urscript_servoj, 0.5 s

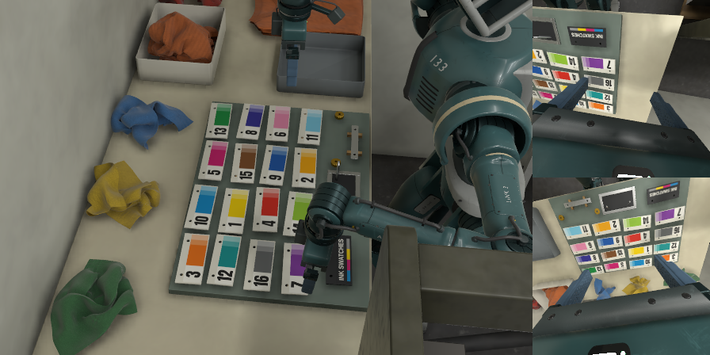R joints 122 9 -92 80 -59 98 -107, 416 21 408, 0 0 -100, 0 100 0, 110. L joints 17 95 -12 112 106 -86 9, 361 409 242, 5 -20 -98, 21 96 -18, 110. Torso joints 427. Base. Camera 439 1241 1334, 1 -69 -72, -100 -4 2
servoj([2.1309, 0.1526, -1.6127, 1.4001, -1.0310, 1.7049, -1.8680]) # right
rq_move(0) # right
servoj([0.2907, 1.6519, -0.2049, 1.9500, 1.8438, -1.4997, 0.1555]) # left
rq_move(0) # left
set_torso([0.427])
set_base([0.000, 0.000, 0.0000])

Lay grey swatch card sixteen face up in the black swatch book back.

servoj([0.6827, 1.3812, -0.7101, 1.8585, 1.6788, -1.4695, -0.2070]) # left
